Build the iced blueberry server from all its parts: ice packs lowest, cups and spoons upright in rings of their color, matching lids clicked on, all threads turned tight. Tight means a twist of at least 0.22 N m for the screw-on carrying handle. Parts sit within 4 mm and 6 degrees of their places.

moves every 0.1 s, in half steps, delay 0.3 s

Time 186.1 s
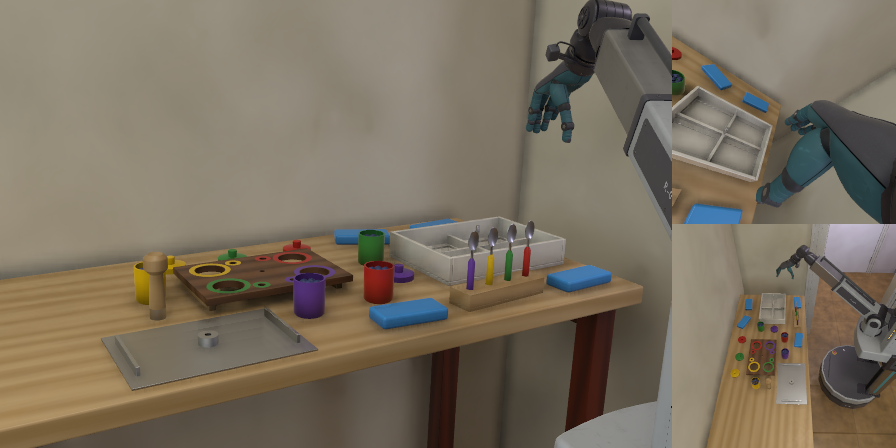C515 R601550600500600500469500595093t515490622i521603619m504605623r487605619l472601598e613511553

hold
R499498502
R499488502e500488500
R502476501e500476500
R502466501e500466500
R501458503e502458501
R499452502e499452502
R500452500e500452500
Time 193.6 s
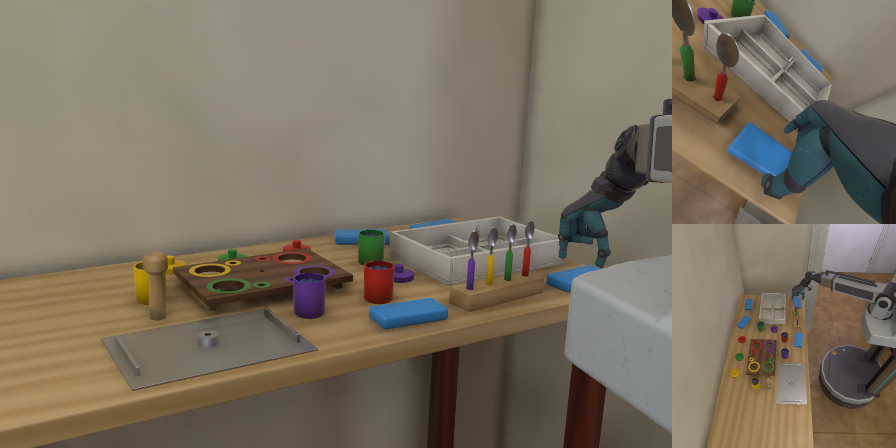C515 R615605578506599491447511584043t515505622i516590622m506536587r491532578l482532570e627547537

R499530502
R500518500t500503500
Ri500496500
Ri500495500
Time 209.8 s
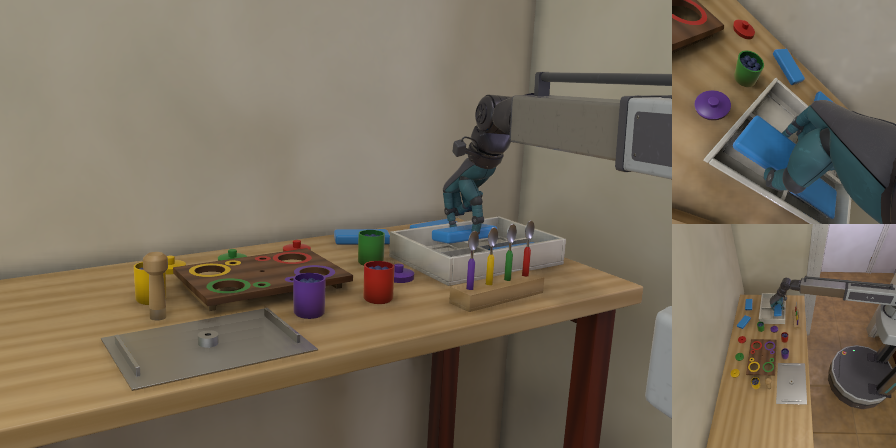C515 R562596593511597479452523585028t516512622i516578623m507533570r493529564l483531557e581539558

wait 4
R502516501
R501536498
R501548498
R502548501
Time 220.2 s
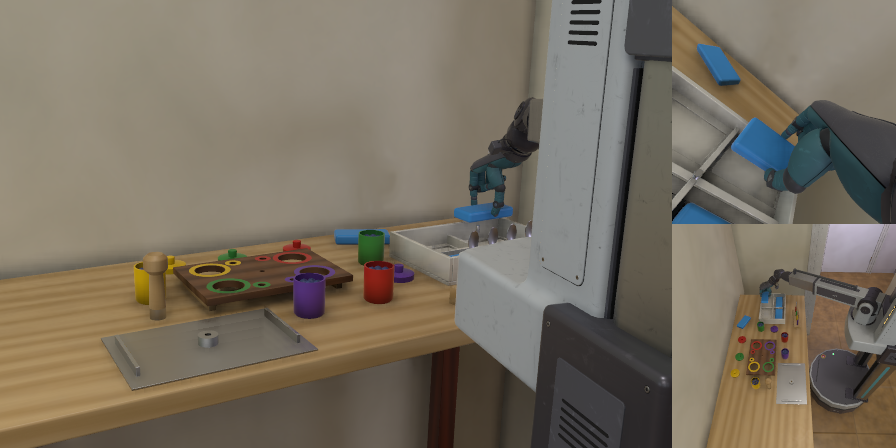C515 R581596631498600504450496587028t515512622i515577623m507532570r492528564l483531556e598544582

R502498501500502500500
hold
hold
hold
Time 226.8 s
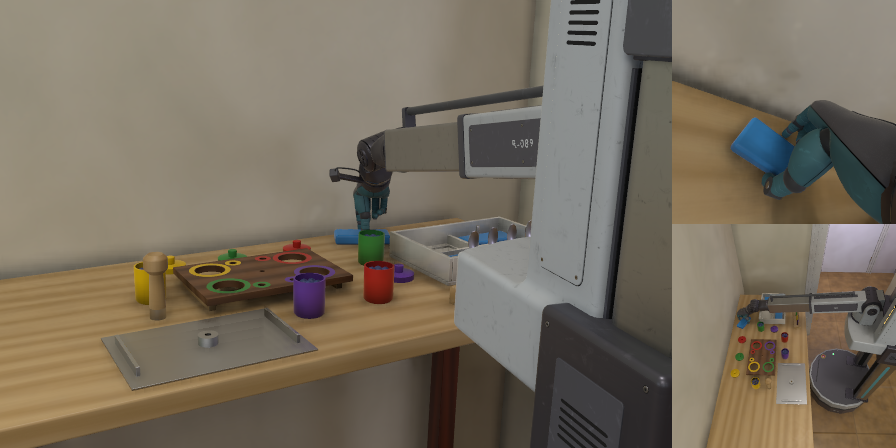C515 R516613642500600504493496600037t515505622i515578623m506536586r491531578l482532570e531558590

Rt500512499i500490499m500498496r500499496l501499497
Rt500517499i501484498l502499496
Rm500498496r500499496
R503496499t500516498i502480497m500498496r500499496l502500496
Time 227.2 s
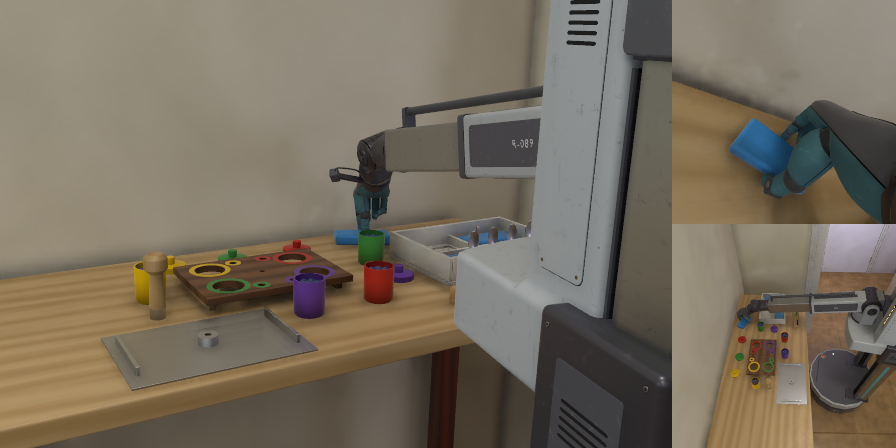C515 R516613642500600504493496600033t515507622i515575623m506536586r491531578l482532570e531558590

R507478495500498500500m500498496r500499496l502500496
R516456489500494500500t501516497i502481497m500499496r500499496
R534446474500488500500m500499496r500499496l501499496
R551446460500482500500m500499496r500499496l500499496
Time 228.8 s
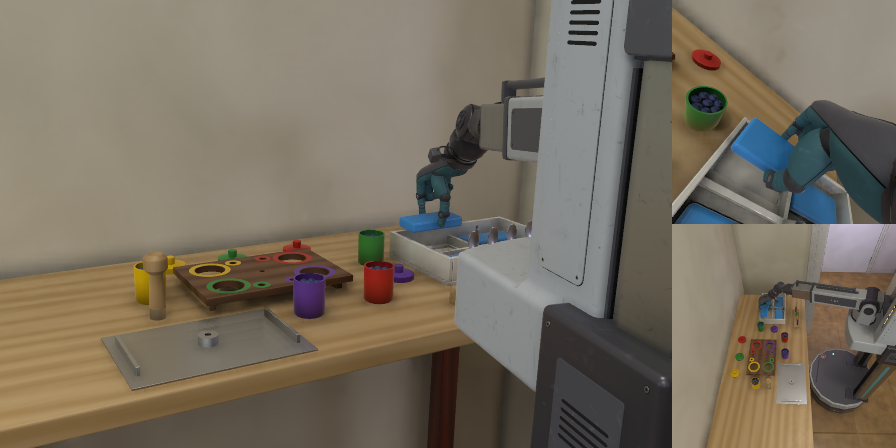C515 R550597614498600504451495587029t515510623i514575623m507533570r492528565l483530557e573544565

hold
hold
hold
R501516498
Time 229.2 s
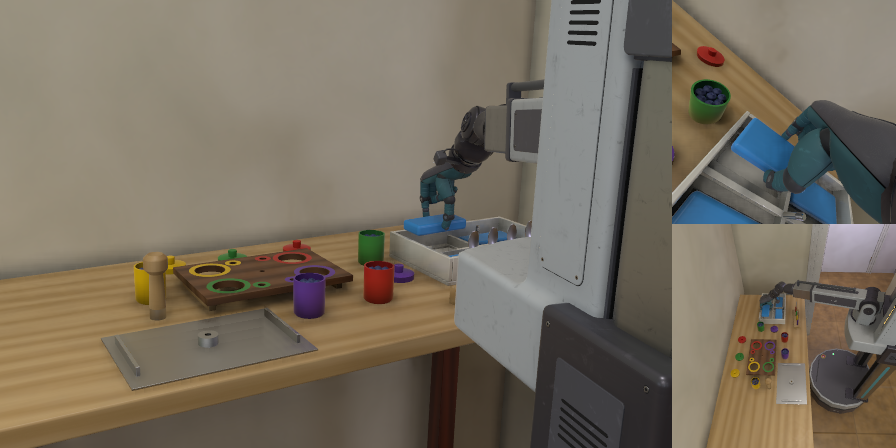C515 R551597614498600503451496587029t515510623i514575623m507533570r492528565l483530557e573544565

R499534497
R499544497500498500500
R500546500
R502542501
R501532503
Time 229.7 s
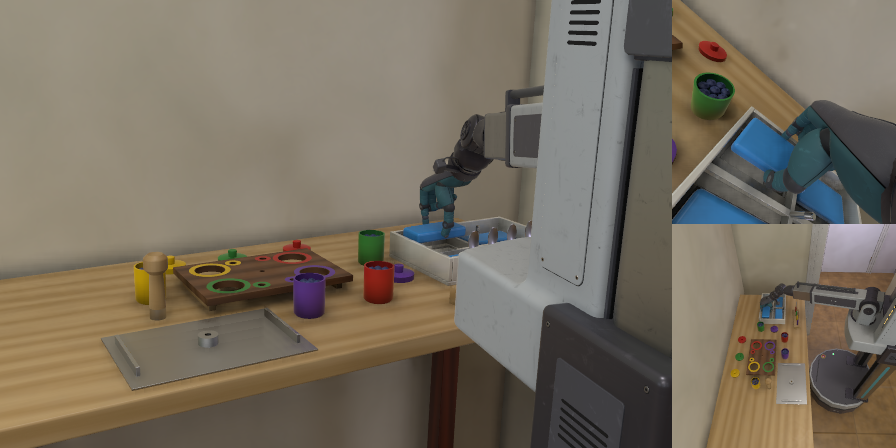C515 R551603613498600503450496587029t515510623i514575623m507533570r492528565l483530557e573549565

R502518501
hold
R500500500t498514497r500501498
hold
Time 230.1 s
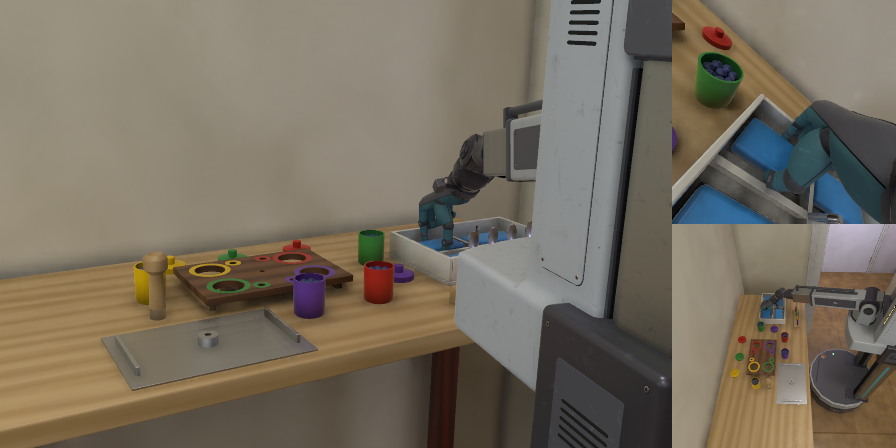C515 R551610613498600503450496587029t515510623i514575623m507533570r492528565l483530557e573555565

Rt499511498i502485498
R502500501500502500500t500504500i501495500r500499500
Rt501500500i500501500l501500500
Rt501499500l501500500
Rt501498500l500500499
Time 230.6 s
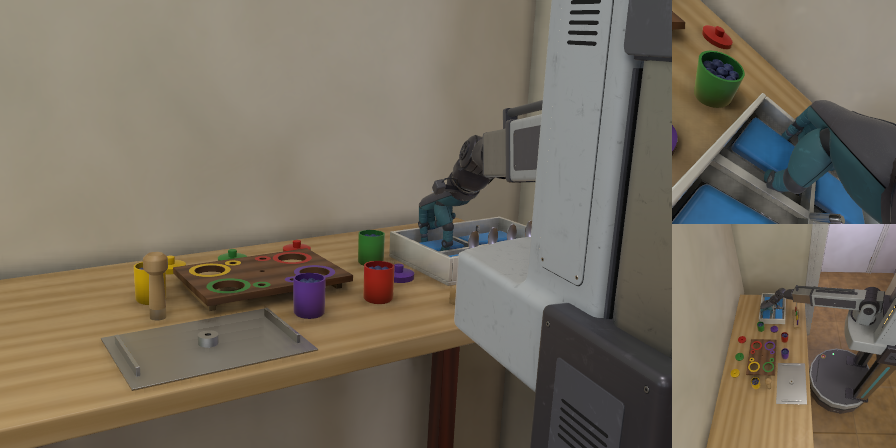C515 R551610613498600503451496587029t514510623i515576623m507533570r492529565l483530557e572555565

Ri500499500l499500500
Rt501496500i500502500
Rt501495500i500506500m500500504r500500503l500500505
Rt501495499i501509500m500501506r499503507
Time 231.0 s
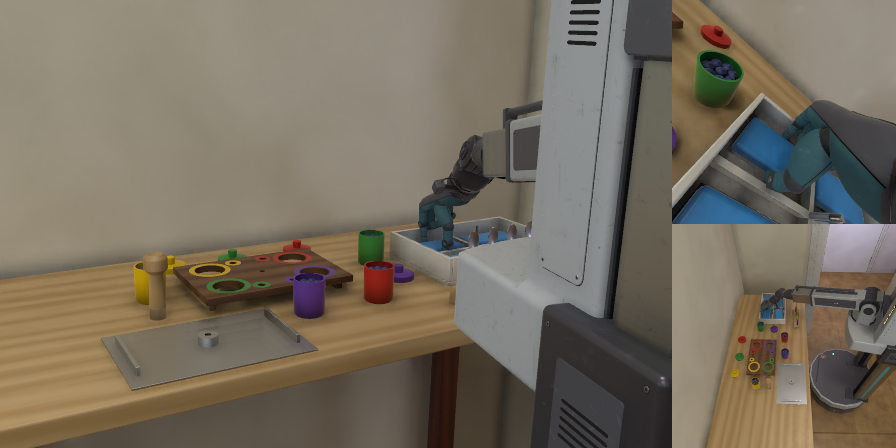C515 R551610613499600503451496587031t514509623i514578623m507533570r492528565l483530556e572555565

R499502502i501509500m500502511r499502507l500501509
R499502502i501510499m500501506r499501506l500501505
R499486502t500499500i500504500m500503511r500502507l500502509
R499466502t500506500i500496500m500501505r500501503l500501505
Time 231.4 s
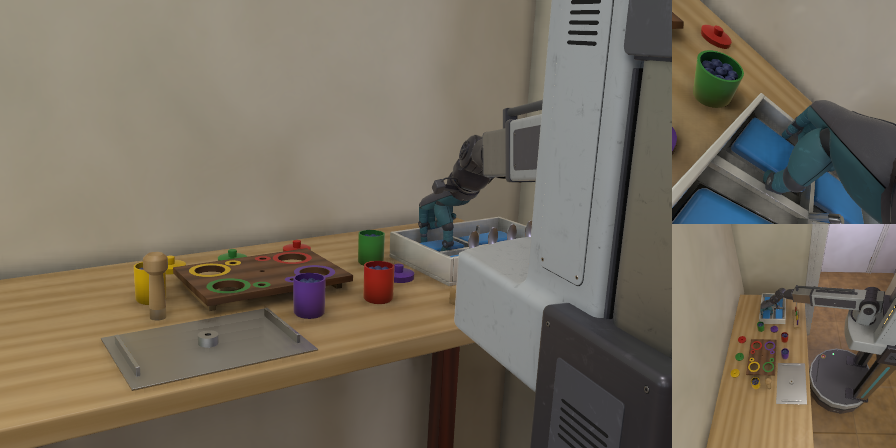C515 R551610613499600503451497587031t515509622i515579623m507533574r492529569l483530560e572555565

R499454502t500514499i500490500m500500499r500500498l501500500
R499454502t501515498i501489499m500498496l501499496
R502468501t500497500i500508500m499501503r500501502l500501502
R502488501i499513500r500501503
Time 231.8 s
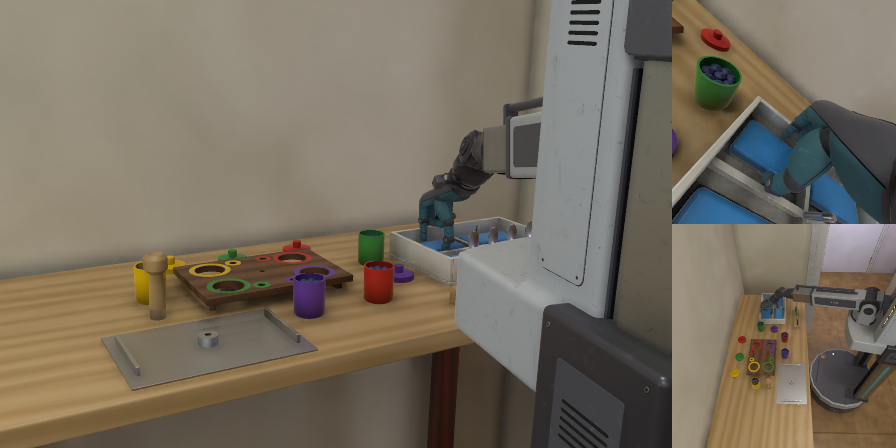C515 R551605613499600503451497587030t515511622i516578623m507535584r491531577l482532568e572550565

Rm500501503
Rm500501502r500500501
Rl500500502
Rt500498500i500502500m500501503
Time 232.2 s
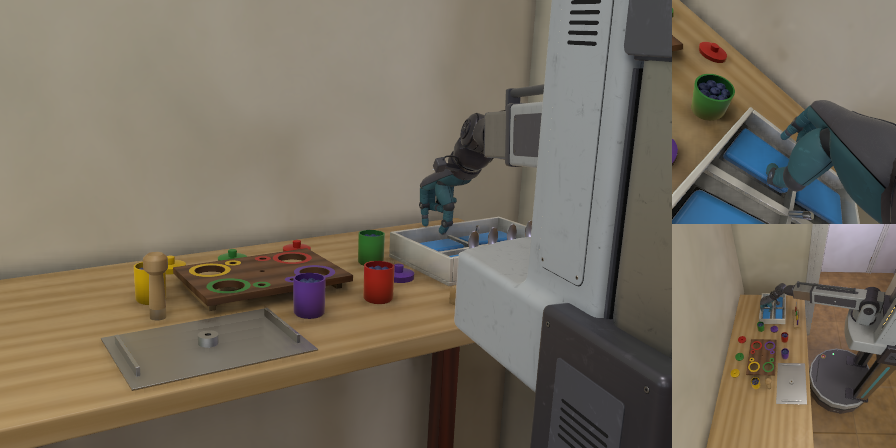C515 R551600613499600503451496587030t515513622i516582623m506536586r492531577l482532568e572547565

Rt500493501i501508499m499508514
Rt500486501i503511499m498526530
Rt500482500i506512498m499555534
Ri506513497m501555524
Rt500491499i506510498m502539509
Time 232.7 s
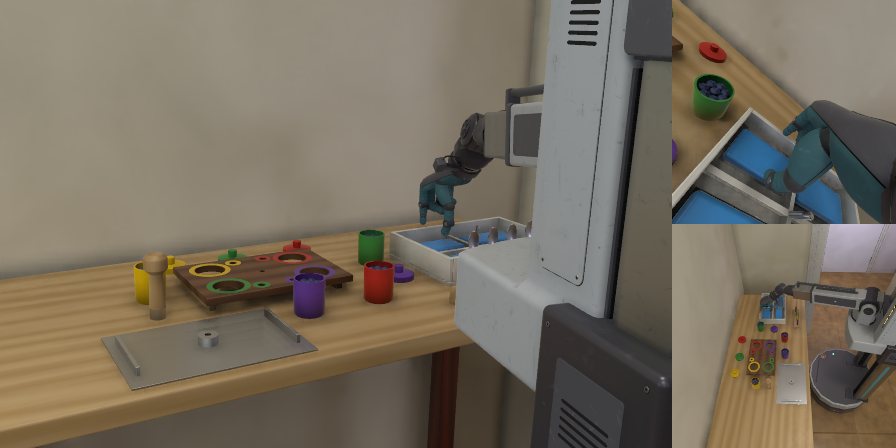C515 R551600613498600503451496587046t515505623i516590622m505543600r492531578l482532570e572547565

Rm502521499
Rm501511498
R500500500i500499500m500503499
R483492485500502500500t500504500i500496501m500496500
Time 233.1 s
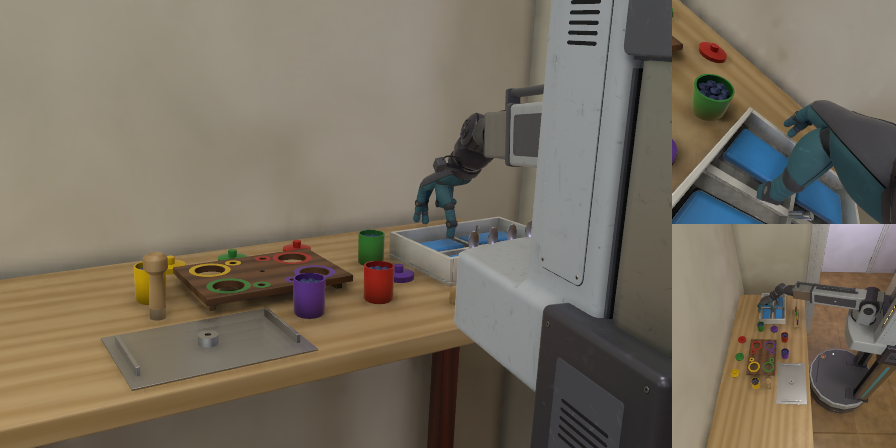C515 R551600613498600503451496587093t515491622i523602619m506596624r492531578l482532570e572547565

R459484467t500508500i500493502m500491500
R440484451500504500500t500510500i500491503m500489500
R428490441497506501500t500511500m500488500
R422494436497506501500t500511500i500493502m500488500
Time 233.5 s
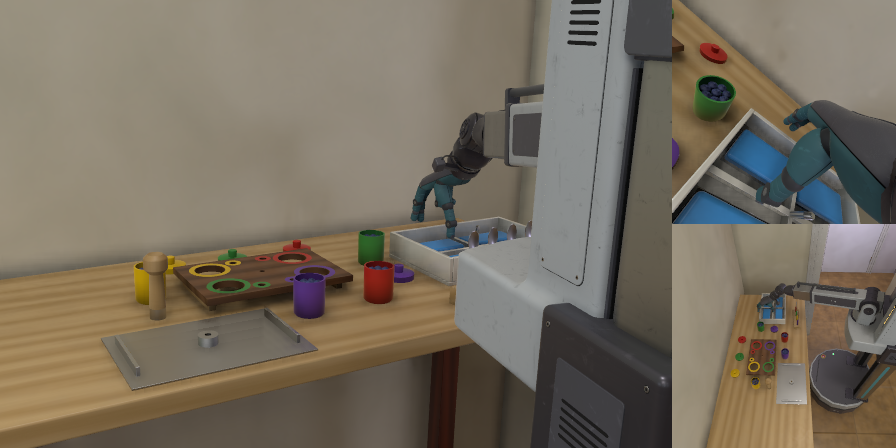C515 R548599611499600503452496588093t515492622i524601620m506600623r492531578l482532570e569545561

R421496437498504499500t500511500i500493501m500489500
R421498437500504500500t500509500i500491501m500489500
R421498437499506502500t500507500i500489501m500495500
R421498437497506501500t500506500i500489500m500495500
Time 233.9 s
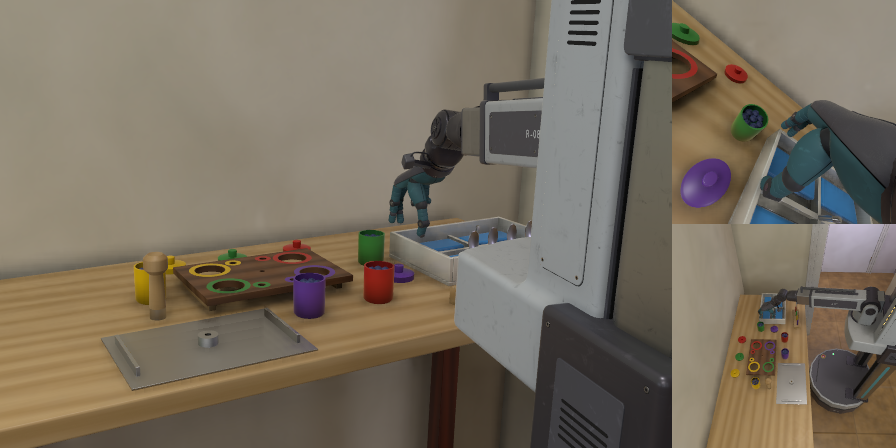C515 R532596597499600503455497589068t515505622i524592622m506586623r492531578l482532570e555543548

R422498438497504501500t500506500
R422498438499504502500t500503500i500505500m500499500
R421500437499504502500t500502499i500501500m500496499r500500499l501500500
R424500437497504501500t500497500i500498500m500499500
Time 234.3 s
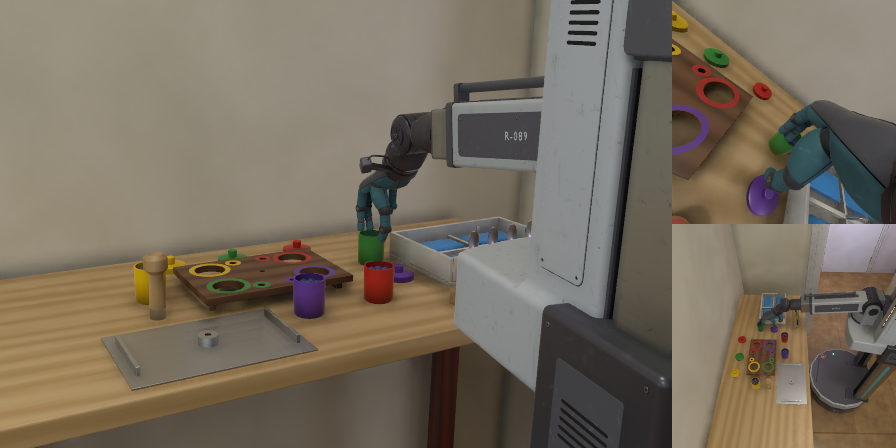C515 R514596583499600502459498591049t515514622i524579623m506577623r492531578l482532570e540543535

R426500436497504501500t499500500i500496500l500500501
R428500433498504499500t500501500i500505500
R430500429498504499500t500511499i500501500m500497500r500500498l500500499
R434502427499504502500t501516497i499497499m500494498r500499496l501499497
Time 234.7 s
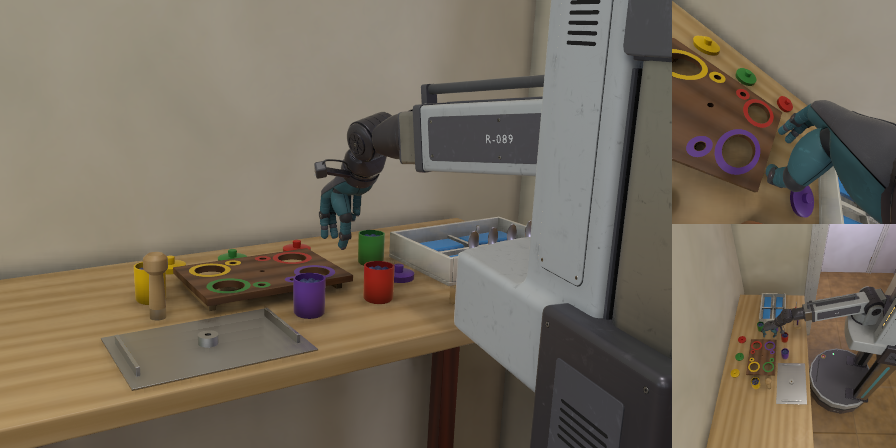C515 R497596569499600502462498593046t515516622i524578623m506575623r492531578l482532570e526542523

R438504424499504502500t500499500i500503500m500501500r500500499l501500499
R443508420497504501500t500495501i500504500r500500501l500501502
R445514419497504501500i501501500
R449518417497504501500i500496499l500501502
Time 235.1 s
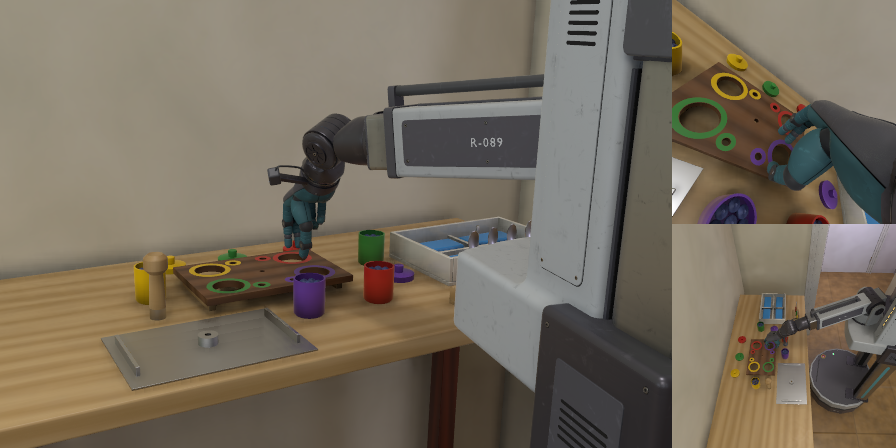C515 R480596550500600502466498594033t516527621i523579623m506571622r492531576l482531568e513543509

R453520414497504501500t500500499i500497500
R455520414497504501500t500506499i500503500m500497500r500500499l501500499
R457518415497504501500t500499500i500497500m500501500r499500500l501500500
R458518413497504501500t500499500m500501500
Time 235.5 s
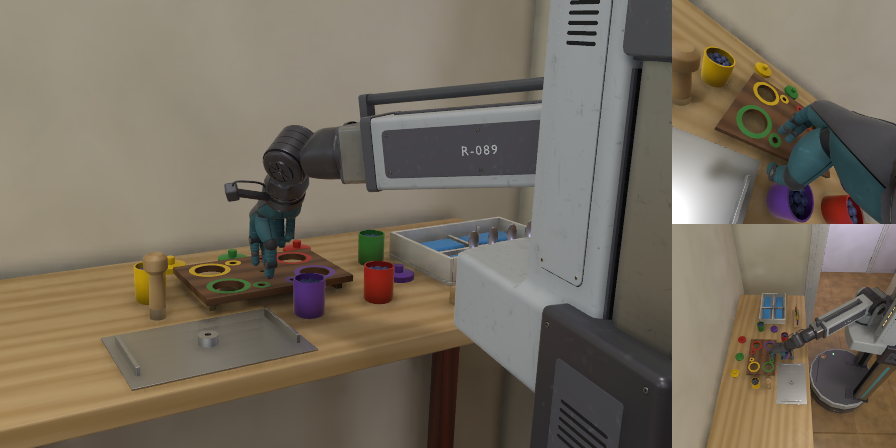C515 R470599533500600502469498595043t515519622i524579623m506576623r492531578l481532570e503545494

R458518413498506499500
R463520425
R470524441497502501500
R483518465497502501500
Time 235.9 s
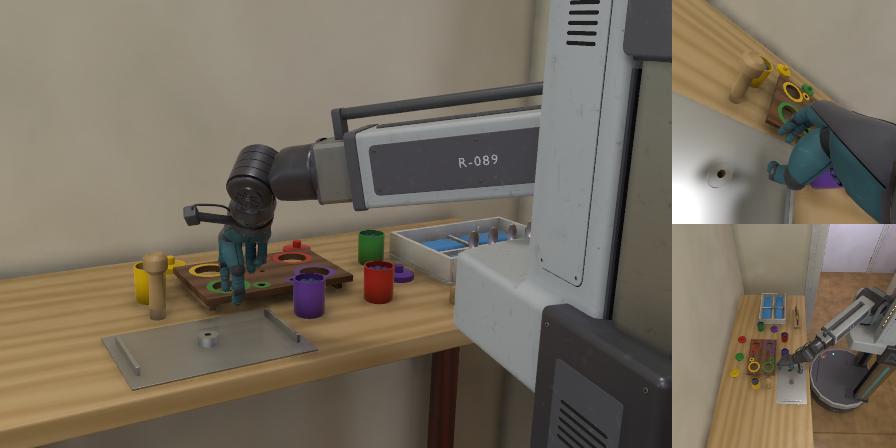C515 R460603513500600501473499596041t515520622i524577623m506576623r491531578l482532570e494549478

R494506487
hold
hold
hold
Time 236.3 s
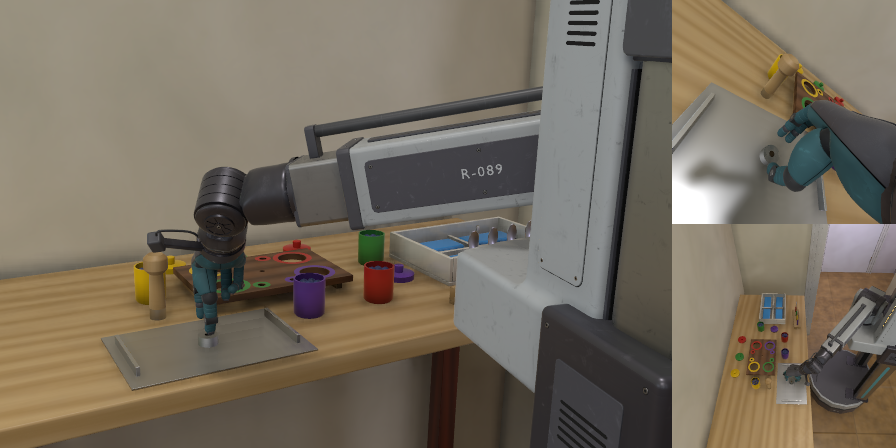C515 R455608502500600501475499597042t515519622i524576623m506576623r491531578l482532570e490552471

hold
hold
hold
R500498504
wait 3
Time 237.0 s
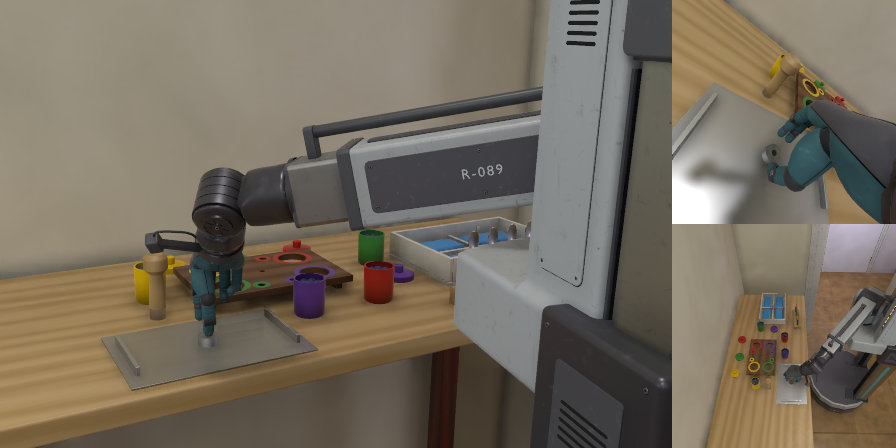C515 R455607502500600500475500597042t515519622i524576623m506576623r491531578l482532570e490552471

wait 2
R504516505
R505530507t500501500i500498500m500498500
R503532506t500504500i500495500m500495500
R502528504i500495500
R502516504t500504500i500495500m500495500
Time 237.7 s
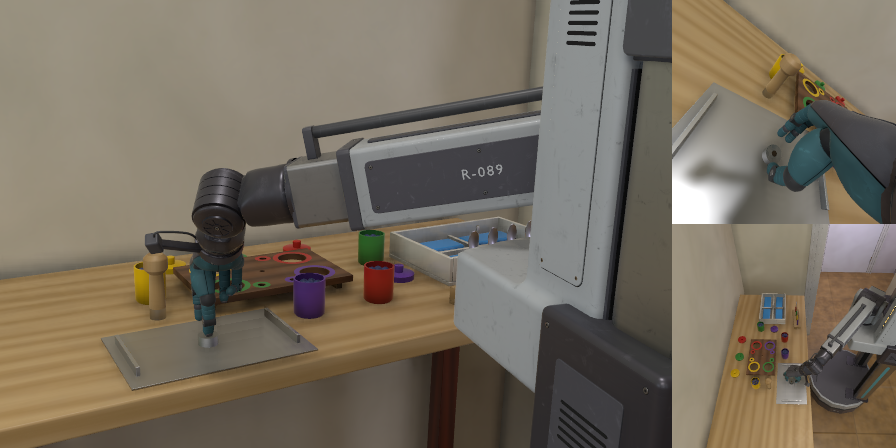C515 R455611503500600500475500597041t515519622i524576623m506576623r491531578l482532570e490554471

Rt500503500i500495500m500495500
R501506503i500495500m500495500
Rt500504500i500495500m500495500
Ri500495500m500495500
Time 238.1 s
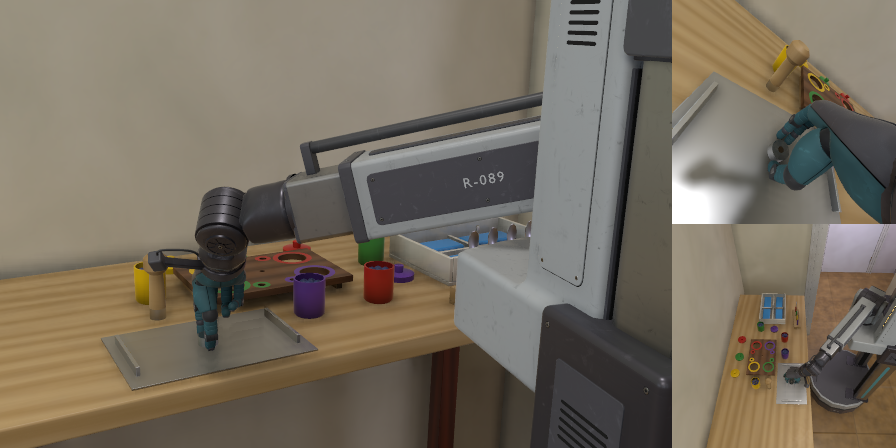C515 R455614503500600500475500597033t515522622i524570623m506570623r491531578l482532570e490557472

Ri500495499m500495500
Rt500505500i500499500m500495500
Rm499500500
Rt500505500m500501500
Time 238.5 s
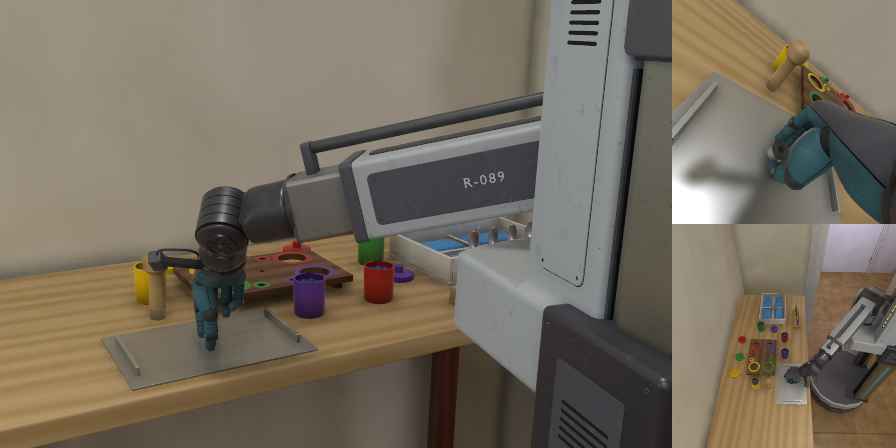C515 R455614503500600500475500597028t515522622i524566623m506566623r491531578l482532570e490557472

Rt500506500
hold
Rt500506500
Rt500506500
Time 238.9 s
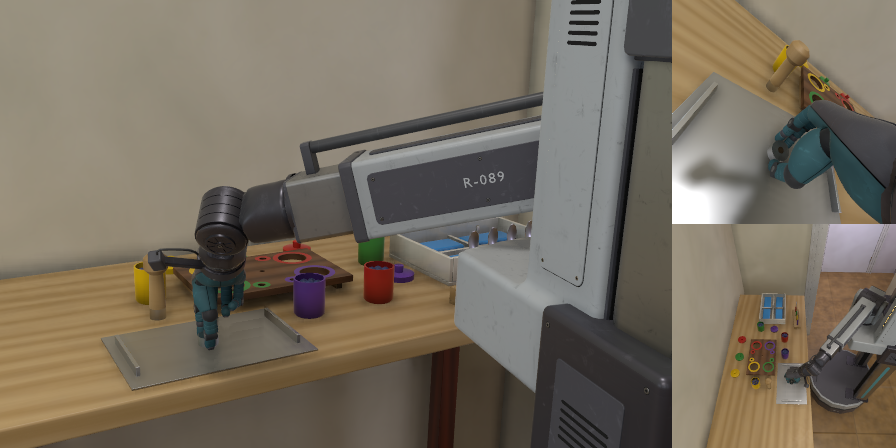C515 R455614503500600500475500597025t515525622i524566623m506566623r491531578l482532570e490557472

Rt500507500
hold
Rt500508500
Rt500507498i499495499m500497499
Rt501514495i499492498m500493497r501499497l501500498
Rt502521492i498488497m499489496r501499496l502499496
Rt502523492i498488497
Rt502522493r500499496l502499496
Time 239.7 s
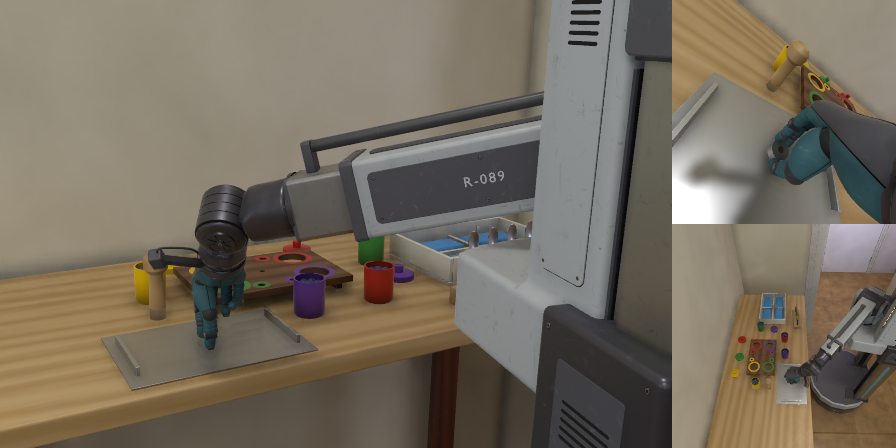C515 R455614503500600499475501597023t515527623i524565623m506566623r491531578l482532570e489557472

R502500504r500499496l501499496
R502474504r500499496
R504440505r500499496l501499496
R508410510m500490496r500499496l501500496
R512396519
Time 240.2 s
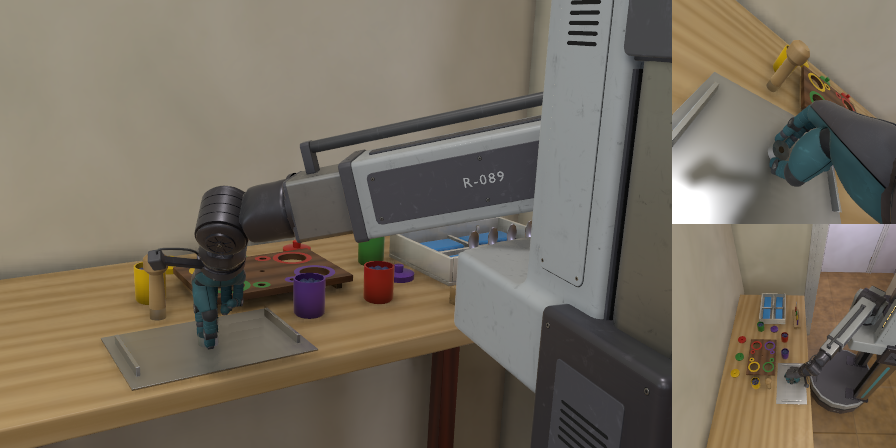C515 R455613503500600500475500597021t515528622i524564623m506565623r492530573l483530564e490555472

R519400534r500499496
R526414550r500499496l500501498
R535436567
R542456583
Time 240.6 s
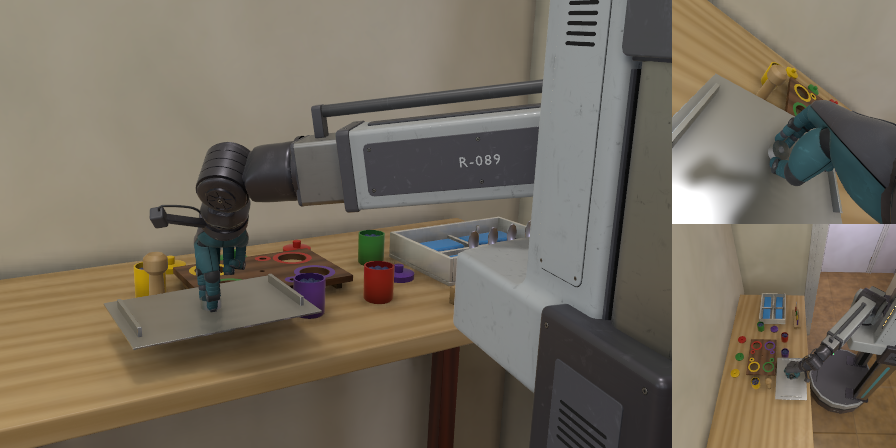C515 R457594506500600500475500597021t515528622i524564623m506565623r492528569l484530560e493539475

R547476590r500500497l500500499
R549490591
R551496590
R553500591
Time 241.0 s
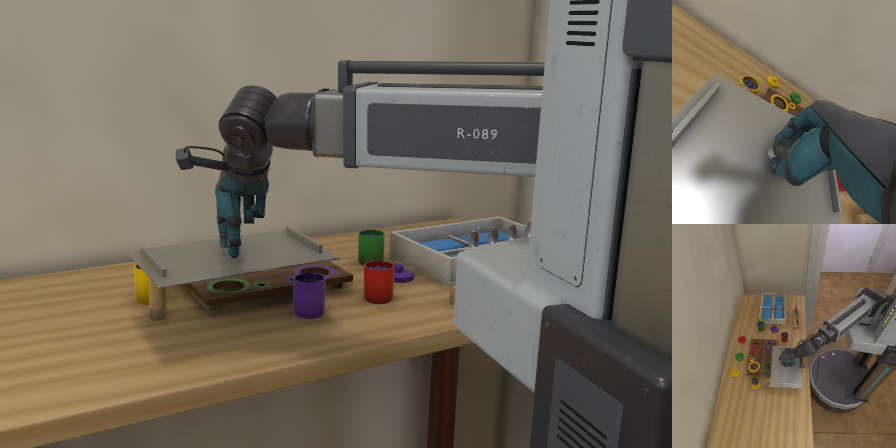C515 R466582523500600500475500597021t515528622i524564623m506565623r492528566l483531557e500531488

R557502589
R559504585
R563504583
R566502581
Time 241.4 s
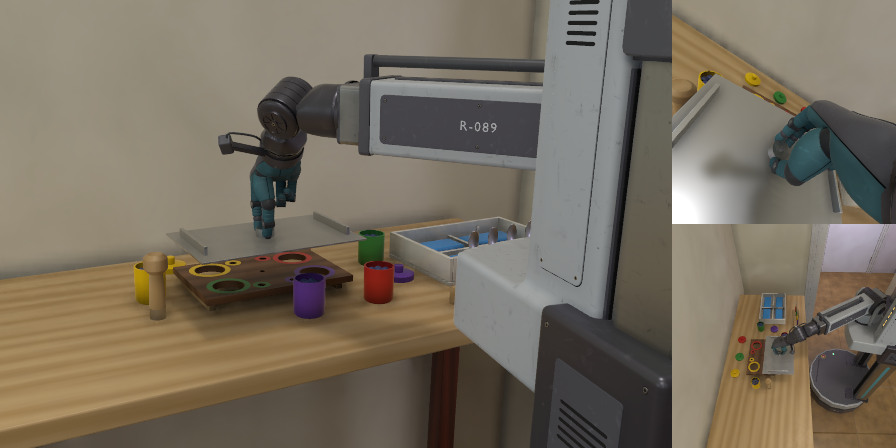C515 R476582541500600500475500597021t515528622i524564623m506565623r492528565l483531556e509531504

R570502578
R574504576
R577504571
R579502567
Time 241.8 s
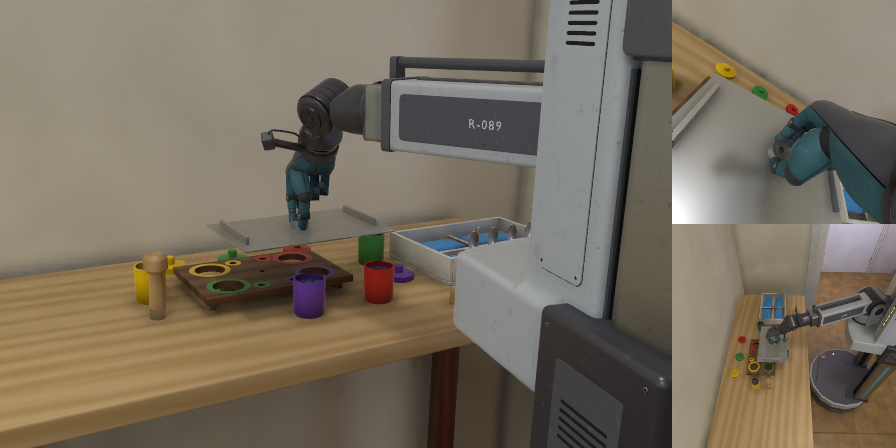C515 R492583561500600499475500597021t515528622i524564623m506565623r492528565l483531556e521532518

R582502562
R586504559
R588504556
R589502554
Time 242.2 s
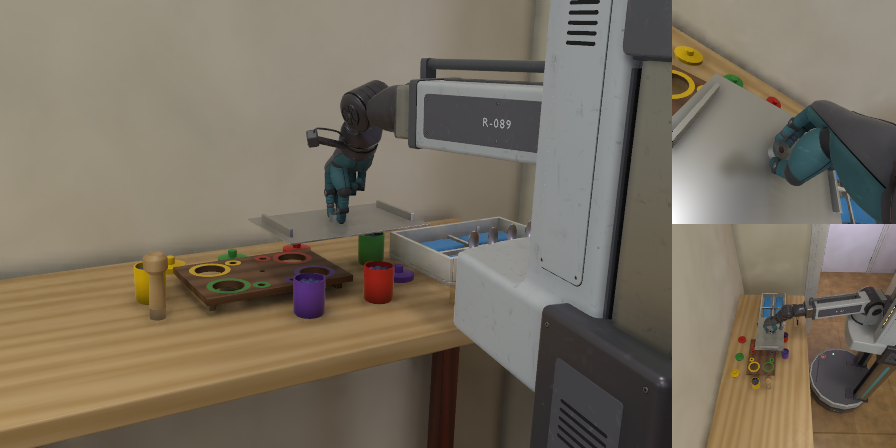C515 R509585575500600500475500597021t515528622i524564623m506565623r492528565l483531556e534533529

R590502553
R592504549
R593504547
R593502547
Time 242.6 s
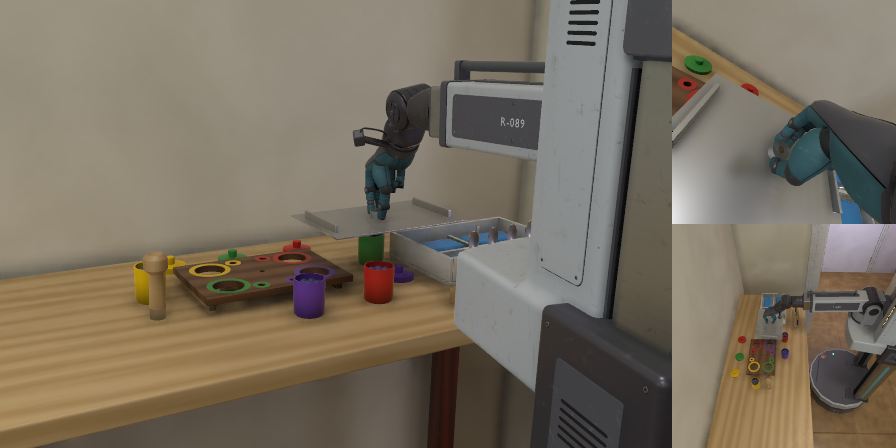C515 R525586586499600499475500597021t515528622i524564623m506565623r492528565l483531556e550534539

R592504549
R592504549501500498500
R592504549
R589504545
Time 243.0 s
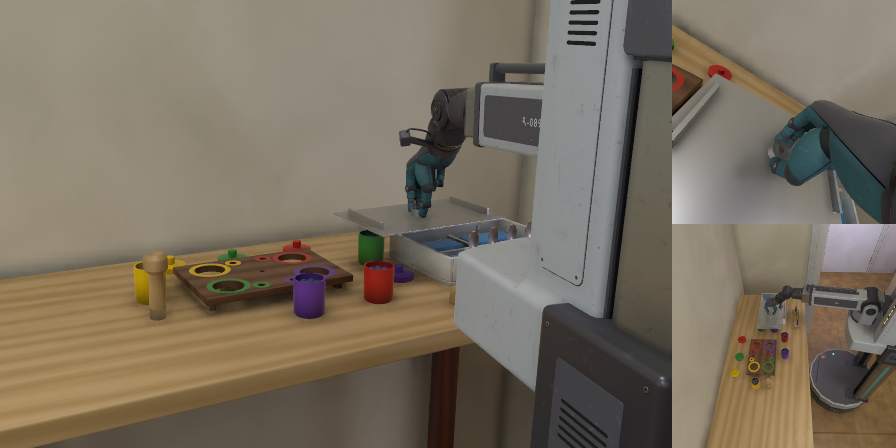C515 R546587597499600500475500597021t515528622i524564623m506565623r492528565l483531556e566535548

R580506542
R567508537
R540516523t501520493r500501498
R516522509
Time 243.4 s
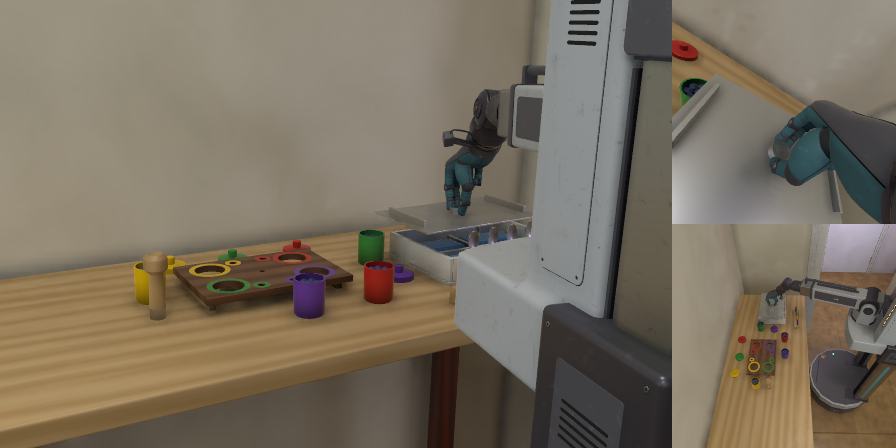C515 R565589607499600500475500597021t515528622i524564623m506565623r492528565l483531556e581537557

R502514501
hold
hold
hold
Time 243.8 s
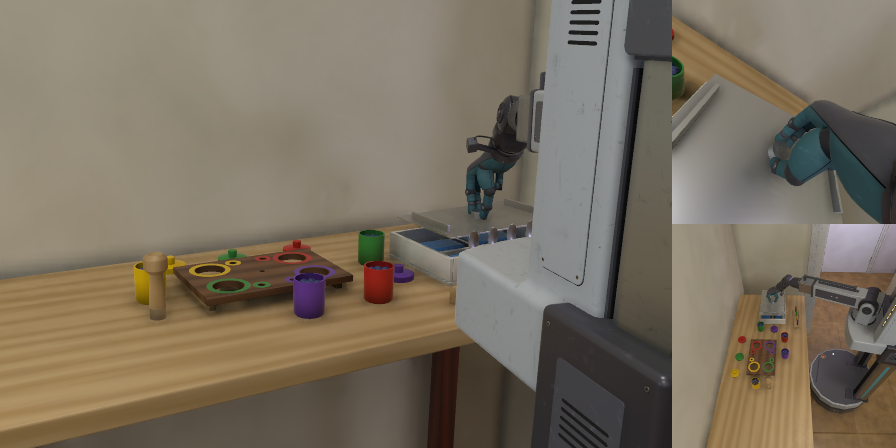C515 R573593611500600500475500597021t514528622i523564623m506565623r493528564l483531556e585540560

hold
hold
R498498499
hold
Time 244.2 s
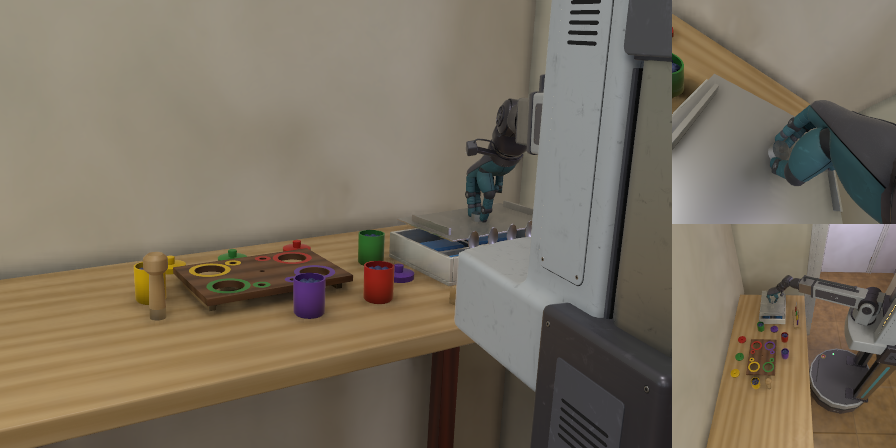C515 R573593611500600500475500597021t514528622i523564623m506565623r493528564l483531556e585540560

hold
hold
hold
hold
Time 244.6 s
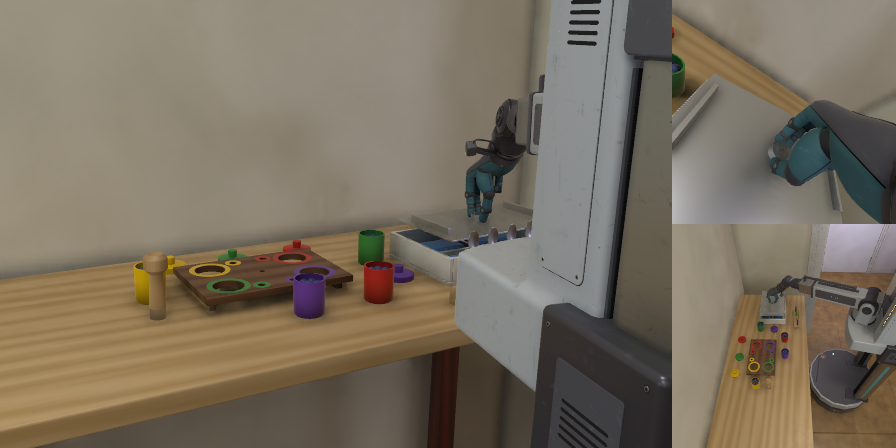C515 R572593611500600500475500597021t514528622i523564623m506565623r493528564l483531556e585540560

hold
R501504498501500503500
R501512494500502504500
R502518497
R500518500
R500510500
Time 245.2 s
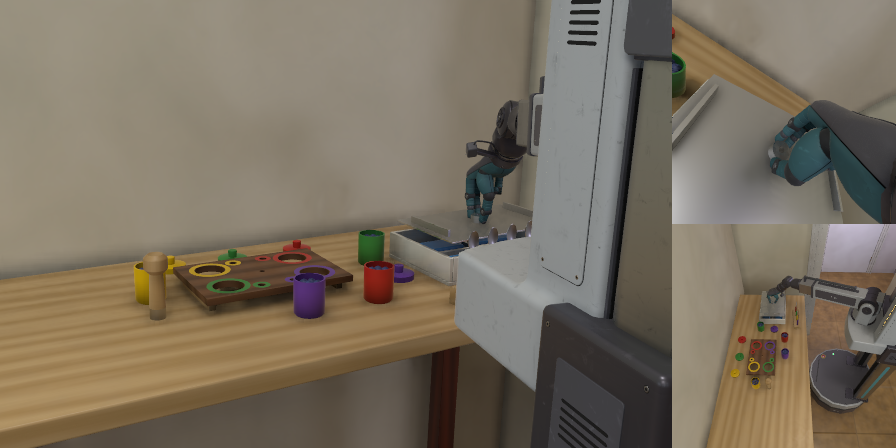C515 R572595610498600500475500597021t514528622i523564623m506565623r493528564l483531556e585542559

R500502500
hold
hold
hold
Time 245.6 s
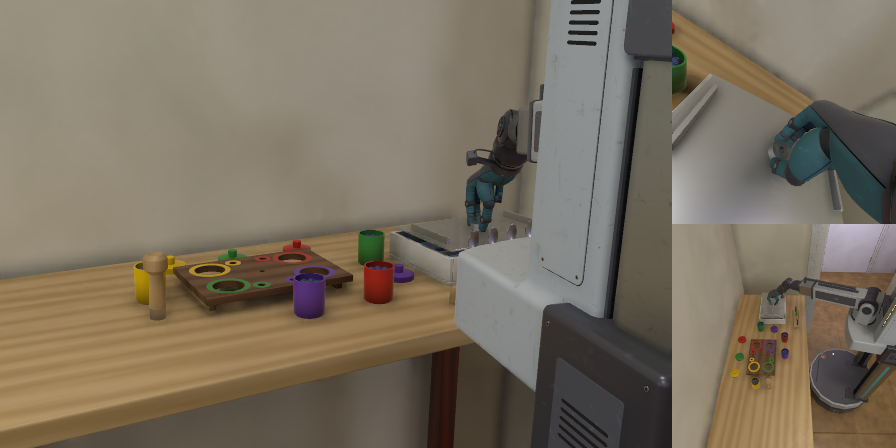C515 R572598610498600500476500597021t514528622i523564623m506565623r493528564l483531556e585544559

hold
hold
R501510503502498501500
R500522504
